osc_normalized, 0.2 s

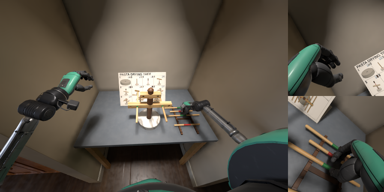R 483 -459 62, -1 0 -100, 98 -21 -1, 13, tips 15 33 124, 23 61 126, 6 61 125, -10 40 66, -22 39 59. L 547 134 402, 68 -39 -63, -60 19 -77, 20, tips 15 -30 125, 21 -64 125, 4 -64 125, -12 -65 122, -28 -67 109. Base. Head -15 40. Camera 93 -21 673, 72 -19 -67, -25 -97 1

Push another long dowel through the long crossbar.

[0.006, -0.003, -0.046, -0.007, 0.002, 0.000, 0.72, 0.000, 0.000, 0.000, 0.000, 0.000, 0.000, 0.000, 0.000, 0.000, 0.000, 0.000, 0.000, 0.000, 0.000, 0.000, 0.000, 0.000, 0.000, 0.000, 0.000, 0.000, 0.59, 0.000, 0.000, 0.000, 0.000, 0.000, 0.000, 0.000, 0.000, 0.000, 0.000, 0.000, 0.000, 0.000, 0.000, 0.000, 0.000, 0.000, 0.000, 0.000, 0.000]
